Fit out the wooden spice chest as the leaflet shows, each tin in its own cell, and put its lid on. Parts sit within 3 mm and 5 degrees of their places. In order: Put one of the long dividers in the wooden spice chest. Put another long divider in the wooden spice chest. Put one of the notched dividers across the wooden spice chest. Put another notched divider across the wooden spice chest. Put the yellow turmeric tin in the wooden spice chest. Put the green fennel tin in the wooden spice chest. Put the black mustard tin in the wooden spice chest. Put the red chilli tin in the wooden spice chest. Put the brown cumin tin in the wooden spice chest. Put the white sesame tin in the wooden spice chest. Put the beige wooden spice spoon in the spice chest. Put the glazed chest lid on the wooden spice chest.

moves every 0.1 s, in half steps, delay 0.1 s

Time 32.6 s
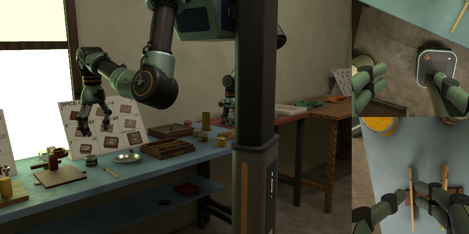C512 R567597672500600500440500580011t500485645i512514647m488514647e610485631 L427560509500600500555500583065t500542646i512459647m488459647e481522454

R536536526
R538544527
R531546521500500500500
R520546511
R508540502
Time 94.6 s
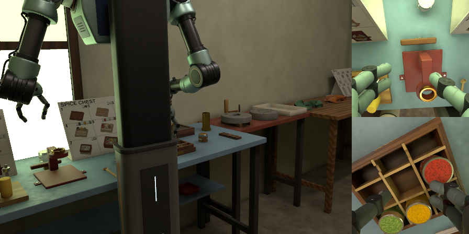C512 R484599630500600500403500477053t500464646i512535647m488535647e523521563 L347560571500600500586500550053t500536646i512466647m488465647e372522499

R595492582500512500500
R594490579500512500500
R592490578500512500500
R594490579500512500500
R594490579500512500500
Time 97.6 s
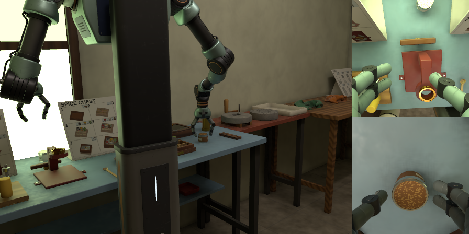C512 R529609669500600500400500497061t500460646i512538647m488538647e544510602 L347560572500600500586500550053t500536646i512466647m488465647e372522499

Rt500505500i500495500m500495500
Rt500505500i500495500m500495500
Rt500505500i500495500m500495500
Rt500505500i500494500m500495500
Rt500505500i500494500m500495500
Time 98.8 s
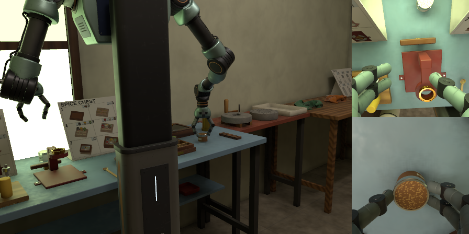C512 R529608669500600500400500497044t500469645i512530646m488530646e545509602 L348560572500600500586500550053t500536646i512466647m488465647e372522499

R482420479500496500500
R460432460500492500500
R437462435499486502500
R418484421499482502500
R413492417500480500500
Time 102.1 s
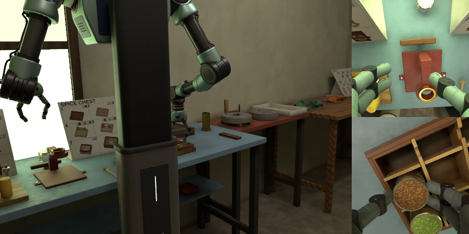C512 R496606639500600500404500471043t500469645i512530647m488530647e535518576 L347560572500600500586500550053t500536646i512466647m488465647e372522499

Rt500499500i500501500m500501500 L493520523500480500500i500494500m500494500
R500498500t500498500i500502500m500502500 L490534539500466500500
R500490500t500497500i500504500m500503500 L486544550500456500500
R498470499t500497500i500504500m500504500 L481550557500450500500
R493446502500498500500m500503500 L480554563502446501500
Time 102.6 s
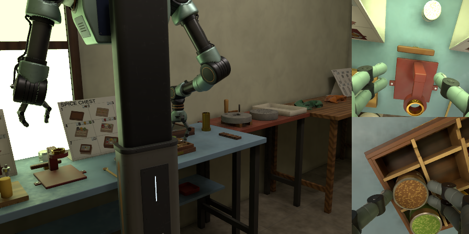C512 R496606639500600500404500471049t500466646i512532647m488532647e535518576 L345568580501600499572500570065t500542646i512459647m488459647e377526510

R479420508500492500500 L480556563501444503500
R464404514500486500500 L480554561501444503500
R451394520500484500500 L480554563502444501500
R447392521500484500500 L478554562500446500500
R449396521498482499500 L481552557500450500500
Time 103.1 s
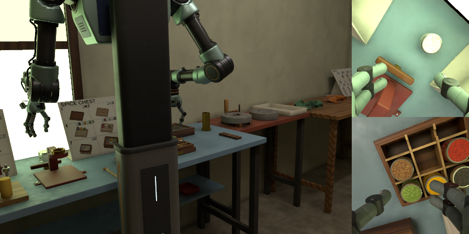C512 R489584642500600501407500463053t500464646i512535647m488535647e538517580 L339583597500600500528500596066t500542646i512459647m488459647e379527529

R451400520498482499500 L483546551501454503500
R459418516500486500500 L487536540501462503500
R472442510500492500500 L491524527502474501500
R486468504500496500500 L498510514502486501500
R496488499
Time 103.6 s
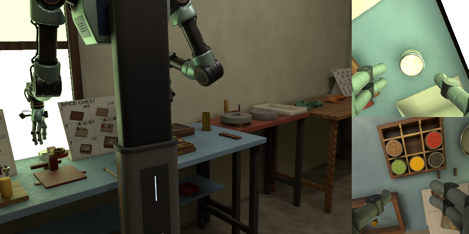C512 R478563647500600501413500451053t500464646i512535647m488535647e529521589 L335594610500600499491501600066t500542646i512459647m488459647e376524543

L501496498
hold
hold
hold
L499500497
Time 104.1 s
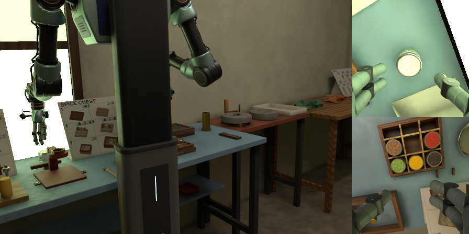C512 R477560647500600500413500450053t500464646i512535647m488535647e528522589 L335595611500600500488500599066t500542646i512459647m488459647e376524544

R499500497 L499500497
L499498497
R501498498
hold
hold
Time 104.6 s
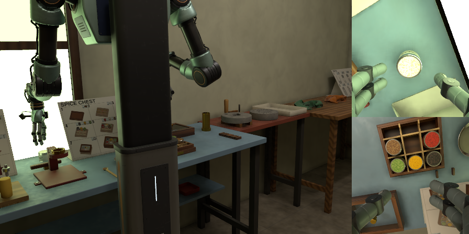C512 R477560647500600500413500450053t500464646i512535647m488535647e528522589 L334595611500600500488500599066t500542646i512459647m488459647e376524544

L503520497
L506540496
L508544496
L505538497
L503536497
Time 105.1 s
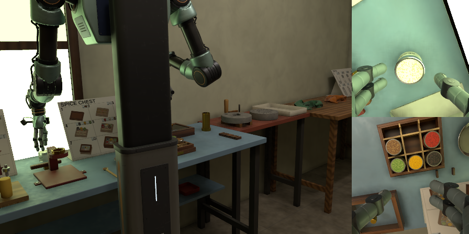C512 R477560647500600500413500450053t500464646i512535647m488535647e528522589 L335603610500600500488500599066t500542646i512459647m488459647e376524545

L501532496
L499520496
hold
hold
hold
L501498498
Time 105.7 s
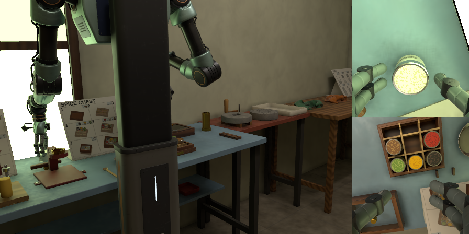C512 R477560647500600500413500450053t500464646i512535647m488535647e528522589 L335609610500600500488500599066t500542646i512459647m488459647e375523546

hold
Lt500495500i500505500m500505500
hold
Lt500495500i500505500m500505500
Lt500495500i500505500m500505500
Lt500495500i500505500m500505500
Lt500495500i500505500m500505500
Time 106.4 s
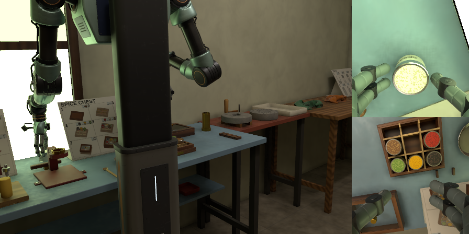C512 R477560647500600500413500450053t500464646i512535647m488535647e528522589 L335609610500600500488500599056t500537646i512464647m488464647e375523546

Lt500494500i500505500m500505500
Lt500494500i500505500m500505500
Lt500499500i500505500m500501500
Lt500496499i500502499m500503499
Lt500491497i500506498m500507498
Lt500485496i500509498m500510498
L501482498i500510498m500511498
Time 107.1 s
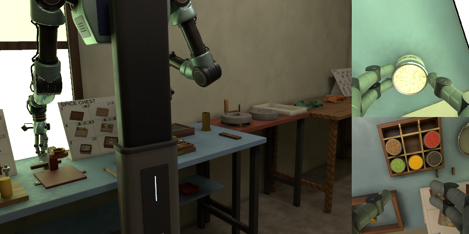C512 R477560647500600500413500450053t500464646i512535647m488535647e528522589 L336609610500600500488500599044t500532646i512470647m488469647e375523546

L501456498
L503426490500502500500i500510498
L509404473500504500500
L514398450500506500500
L522412425501510498500
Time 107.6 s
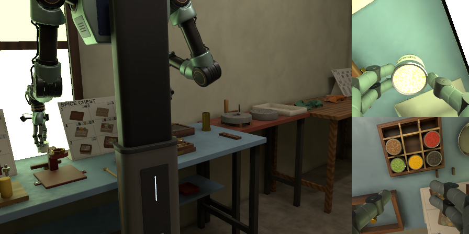C512 R477560647500600500413500450053t500464646i512535647m488535647e528522589 L336594608500600500489500599043t500530645i512471646m488470647e377525540

L524426419499510497500
L519446435498508499500
L511466459
L506486483498502499500
hold
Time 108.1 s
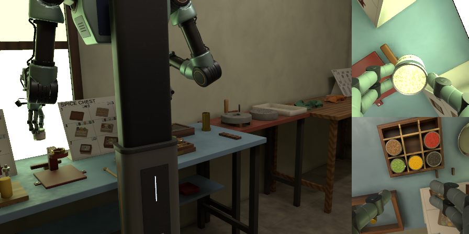C512 R477560647500600500413500450053t500464646i512535647m488535647e528522589 L341577591499600500496499600043t500530645i512471646m488470647e379527522

hold
L501498498
B500498500
B499493500
B498485500
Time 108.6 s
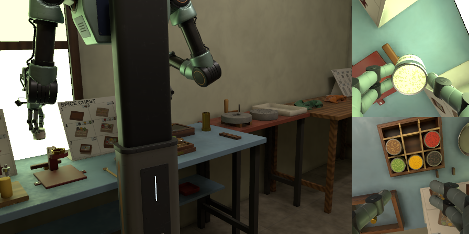C512 R477560647500600500413500450053t500464646i512535647m488535647e528522589 L341577591500600500497500600043t500530645i512471646m488470647e380527522

B496477500
B495469500
B494462500
B493456500
B492450500
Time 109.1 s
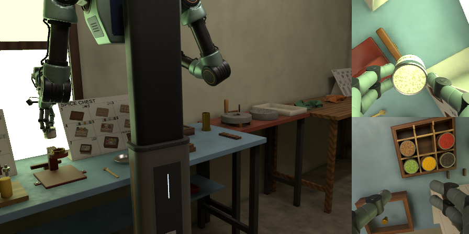C512 R489560652500600501413500450053t500464646i512535647m488535647e541522594 L354577596500600500497500600043t500530645i512471646m488470647e392527527

B491445500
B491440500
B490436500
B490434500
B489432500
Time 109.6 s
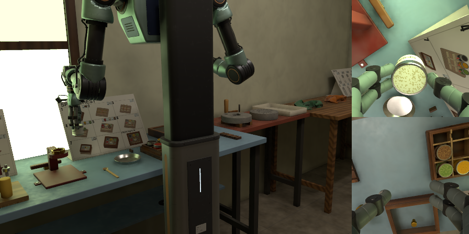C512 R518560663500600500413500450053t500464646i512535647m488535647e570522606 L383577607500600500497500600043t500530645i512471646m488470647e421527538

B489430500
B489431500
B489431501
B490432501
B490434500
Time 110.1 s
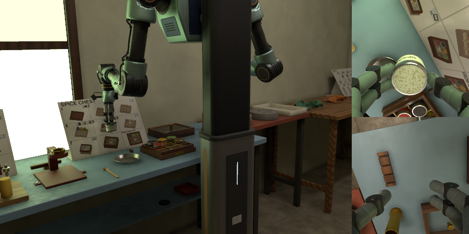C512 R554560677500600500413500450053t500464646i512535647m488535647e606522619 L419577621500600500496500600043t500530645i512471646m488470647e457527552

B490437500
B491443500
B492447500
B493453500
B493459500
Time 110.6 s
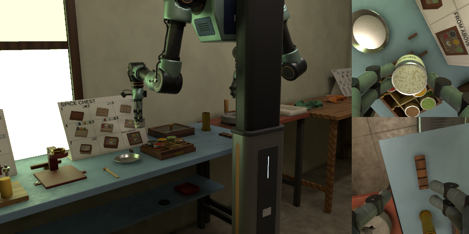C512 R586560690500600500413500450053t500464646i512535647m488535647e637522632 L451577634500600500496500600043t500530645i512471646m488470647e488527564

B494466500
B496473500
B497480500
B498488500
hold
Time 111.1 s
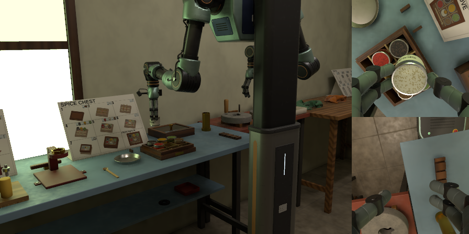C512 R603560696500600500413500450053t500464646i512535647m488535647e653522638 L467577640500600500496500600043t500530645i512471646m488470647e505527571

hold
L500502494 B500500500
L519516485
L545532472
L566548458
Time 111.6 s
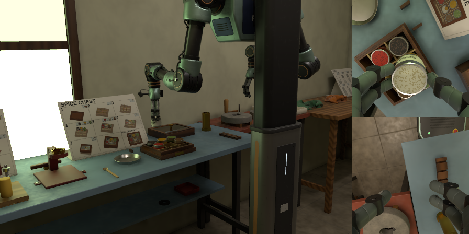C512 R603560696500600500413500450053t500464646i512535647m488535647e655522639 L469579639500600500496500600043t500530645i512471646m488470647e508528570

L575560451
L559558460
L536550474
L514528488
hold
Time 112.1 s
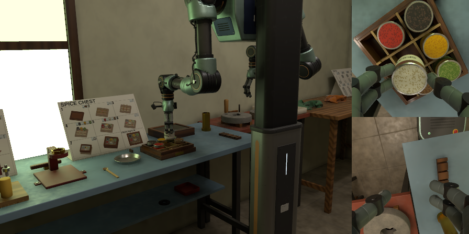C512 R604560696500600500413500450053t500464646i512535647m488535647e655522639 L484592630500600500496500600043t500530645i512471646m488470647e524528561

hold
L501498498
hold
hold
hold
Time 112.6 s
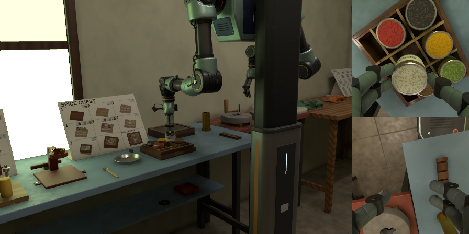C512 R603560696500600500413500450053t500464646i512535647m488535647e654522639 L485594629500600500496500600043t500530645i512471646m488470647e525528561

hold
hold
L495518496
L489540496
L490548497
L496544499
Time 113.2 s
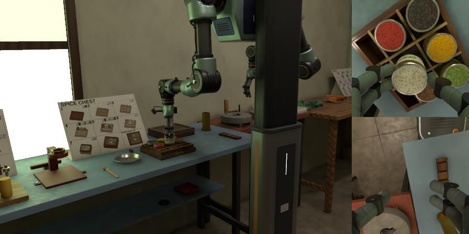C512 R603560696500600500413500450053t500464646i512535647m488535647e654522639 L484599629500600500496500600043t500530645i512471646m488470647e523528561

L501532498
L503520499
L501508498
hold
L501498498
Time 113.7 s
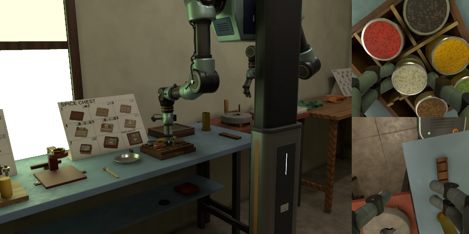C512 R603560696500600500413500450053t500464646i512535647m488535647e655522639 L483607629500600500496500600043t500530645i512471646m488470647e522528563

hold
Lt500490498i500508498m500509498
Lt500497499i500503499m500503499
Lt500501500i500499500m500499500
Lt500502500i500498500m500498500
Lt500503500i500496500m500497500
Lt500503500i500496500m500496500
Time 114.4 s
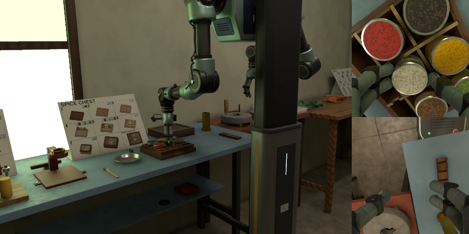C512 R603560696500600500413500450053t500464646i512535647m488535647e654522639 L483607629500600500496500600047t500533646i512469646m488468647e522528563

Lm500497500
Lt500502500
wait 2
L499492496500502500500
L496472492500508500500
L492456487500520500500
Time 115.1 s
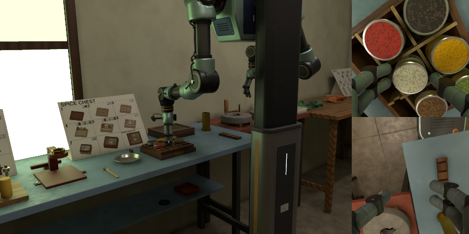C512 R603560696500600500413500450053t500464646i512535647m488535647e654522639 L483605629500600500498500600053t500536645i512466646m488465647e522528562

L477466467500548500500
L464484450500576500500
L458496442501590498500
L455498443501594498500
L455500443500594500500
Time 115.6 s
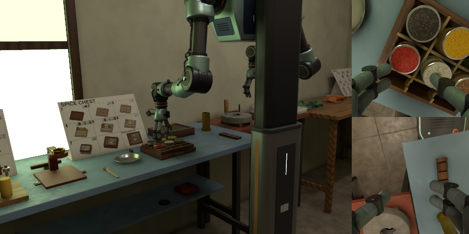C512 R603560696500600500413500450053t500464646i512535647m488535647e655522639 L475600618500600500554500584054t500536645i512466646m488465647e514526552

L458500442502594501500
L458500442502594501500
L459498445500592500500
L458500442500594500500
L456502442500594500500
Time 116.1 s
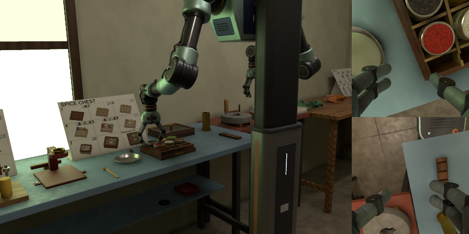C512 R603560696500600500413500450053t500464646i512535647m488535647e655522639 L463600603500600500599500511054t500536645i512466646m488465647e500518537

L456502442500594500500
L457500444500594500500
L458500442500596500500
L458500442502594501500
L458502442502594501500
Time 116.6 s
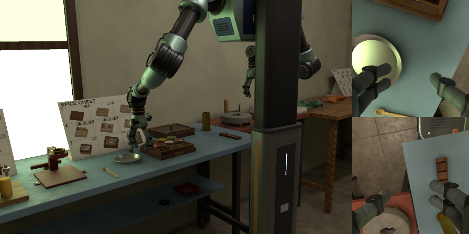C512 R603560696500600500413500450053t500464646i512535647m488535647e655522639 L451601588500600500571500430054t500536645i512466646m488465647e487506527

L459502445500592500500
L459500445500594500500
L459500445500594500500
L460500443499592502500
L459500445500592500500
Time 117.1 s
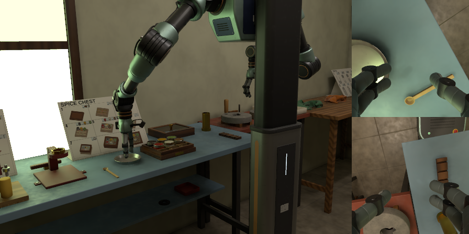C512 R603560696500600500413500450053t500464646i512535647m488535647e655522639 L440601572501600500491500400054t500536645i512466646m488465647e478495522

L461500445500590500500
L462500448502586501500
L468502456500574500500
L476500469499554502500
L487500481499532502500
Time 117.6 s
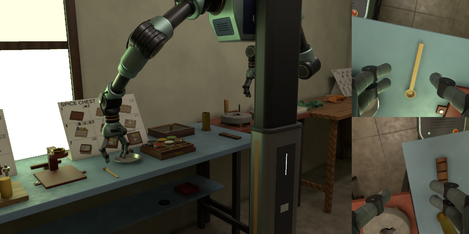C512 R603560696500600500413500450053t500464646i512535647m488535647e655522639 L430602560501600500429501430054t500536645i512466646m488465647e473489521

hold
hold
hold
hold
L504498501
L503498503
